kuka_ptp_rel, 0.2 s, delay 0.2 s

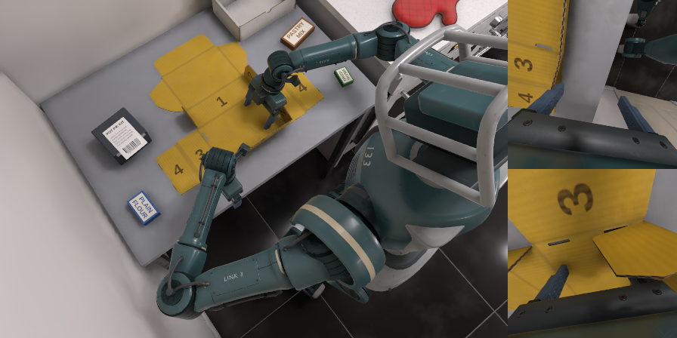R joints 63 20 -82 82 -106 66 -26, 481 7 17, 3 35 -94, -100 9 0, 91. L joints 49 61 -66 124 67 -90 -37, 351 249 59, 0 1 -100, -100 8 0, 99. Torso joints 423. Base. Camera 61 410 1121, 25 -23 -94, -67 -74 1

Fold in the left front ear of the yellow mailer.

R: PTP_REL {A1 -0.02, A2 -0.05, A3 -0.03, A4 -0.05, A5 -0.05, A6 -0.02, A7 0.02}
L: PTP_REL {A1 1.80, A2 -6.31, A3 -1.42, A4 -2.21, A5 -1.07, A6 -2.13, A7 3.47}
L: GRIP(99.4)
